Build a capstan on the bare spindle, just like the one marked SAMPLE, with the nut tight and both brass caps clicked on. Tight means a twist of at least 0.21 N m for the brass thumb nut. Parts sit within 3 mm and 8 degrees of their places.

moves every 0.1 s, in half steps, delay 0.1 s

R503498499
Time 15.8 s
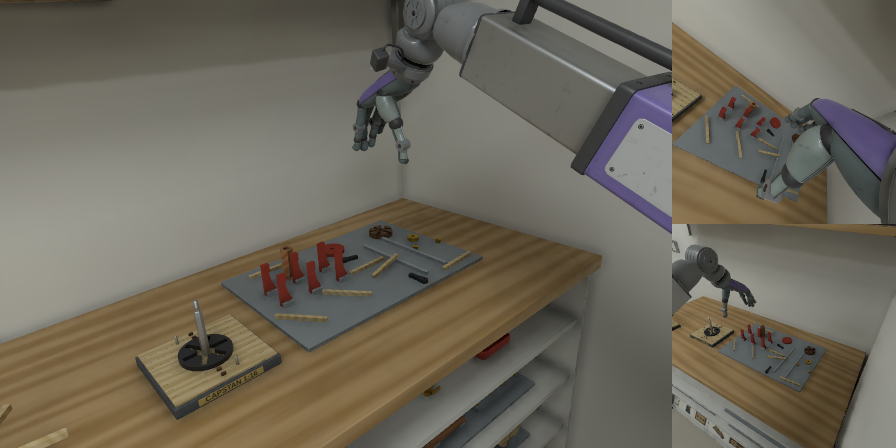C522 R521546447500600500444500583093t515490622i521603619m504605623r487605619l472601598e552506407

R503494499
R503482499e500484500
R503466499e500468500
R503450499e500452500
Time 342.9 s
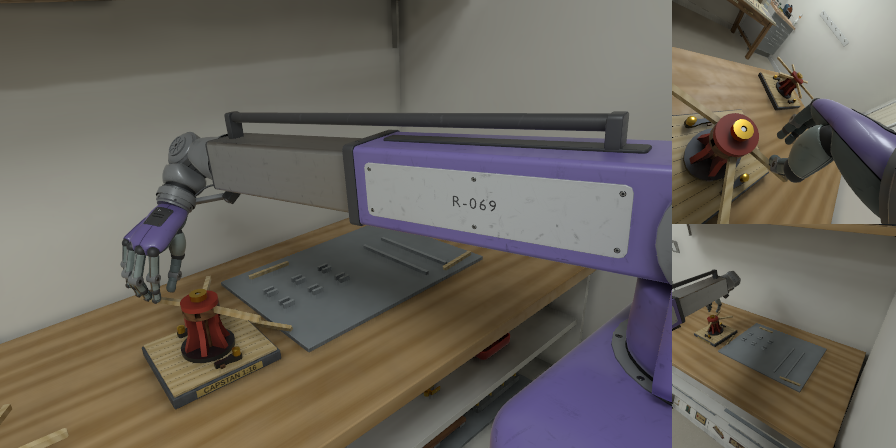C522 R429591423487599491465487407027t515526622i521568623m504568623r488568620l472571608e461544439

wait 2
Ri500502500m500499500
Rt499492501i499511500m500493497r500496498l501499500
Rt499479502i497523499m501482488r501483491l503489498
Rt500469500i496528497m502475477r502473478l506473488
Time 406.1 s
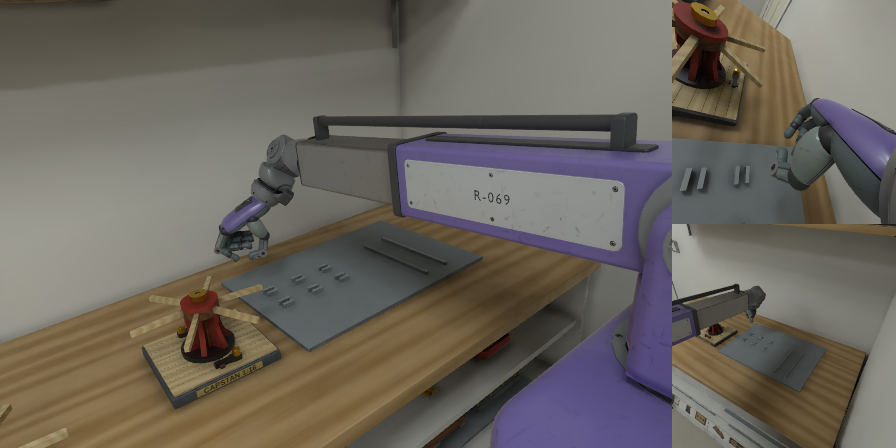C522 R453604470500600500401500485003t518532604i518564605m507536586r492531578l482532570e494551457

hold
R501494487500510500500
R501492474500522500500
R502486453500540500500
R503484435500554500500
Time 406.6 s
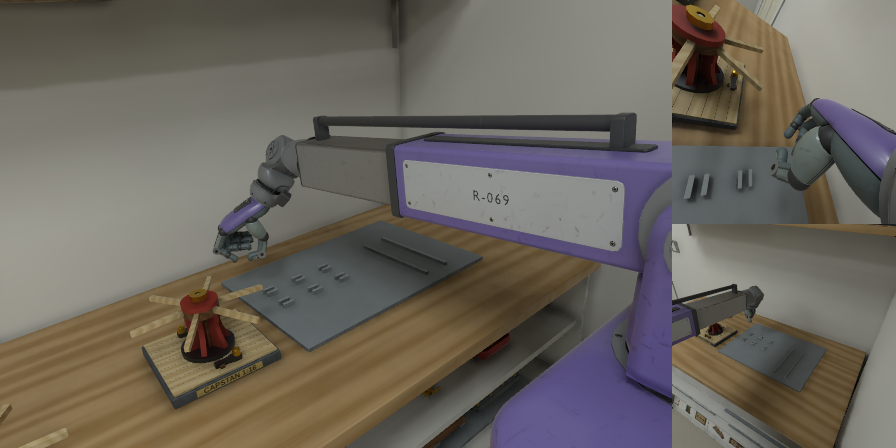C522 R452603468500600500400500492003t518532604i518564605m507536586r492531578l482532570e495550453

R509480423502566501500
R514480421502570501500
R522480420502570501500
R529480419500570500500
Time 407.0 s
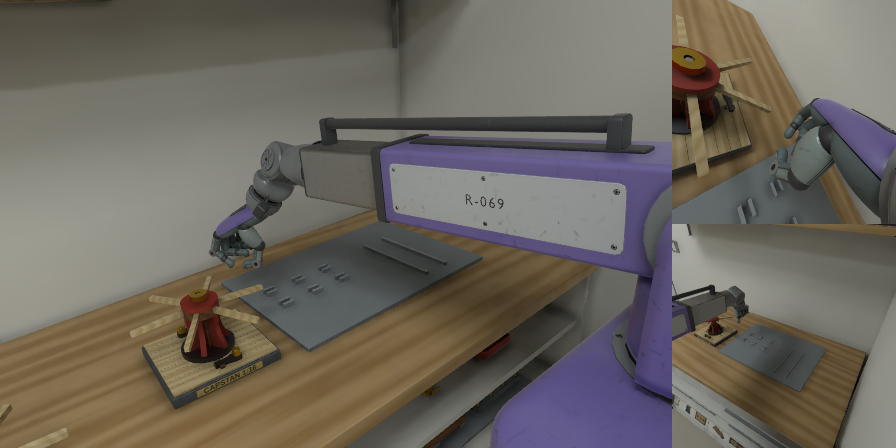C522 R454600454500600500405500533003t518532604i518564605m507536586r492531578l482532570e498548430

R536482422500568500500
R538486427500564500500
R532492444500550500500
R524496463500534500500
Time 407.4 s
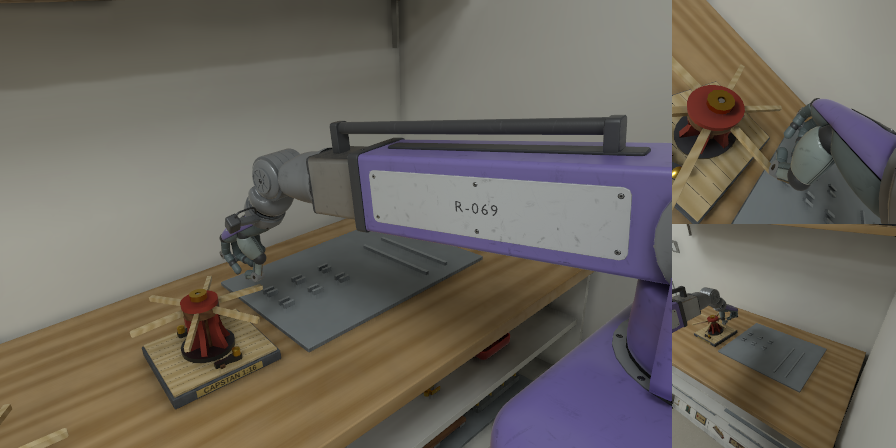C522 R460597439500600500430500572003t518532604i518564605m507536586r492531578l482532570e501545405

R513500482500518500500
R507500494
hold
hold
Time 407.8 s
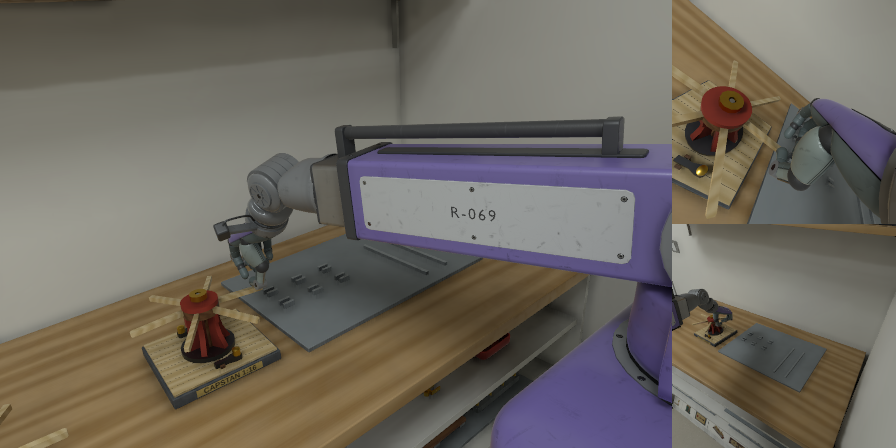C522 R463597434499600500443499582003t518532604i518564605m507536586r492531578l482532570e502545397

hold
R504510500
R506520501499500497500
R506526501
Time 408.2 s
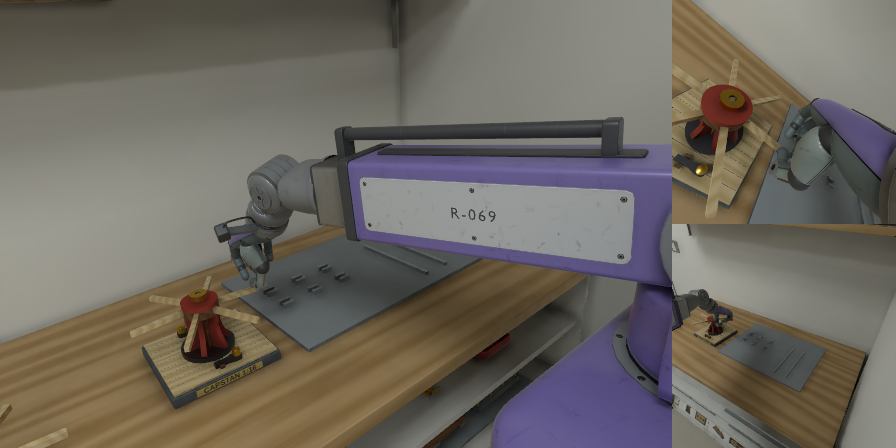C522 R463598434500600500442500582003t518532604i518564605m507536586r492531578l482532570e502545398

R504526502500500500500
hold
R502504501
R501500503
